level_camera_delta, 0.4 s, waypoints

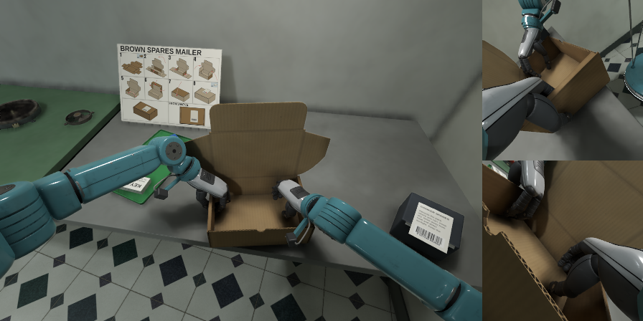R 113 553 385, -11 95 29, -35 -31 88, 36, tips 15 21 124, 21 72 125, 4 72 125. L -80 557 379, -8 100 1, -100 -8 0, 3, tips 17 -38 123, 22 -56 124, 5 -56 122. Base. Head 0 45. Camera 1379, 0 70 71, 100 0 0

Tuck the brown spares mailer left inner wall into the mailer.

R499503503500500500499t499500500i500501500m500500500 L499506502500500501497t503468483i498523488m500505497 B572551428 E501500
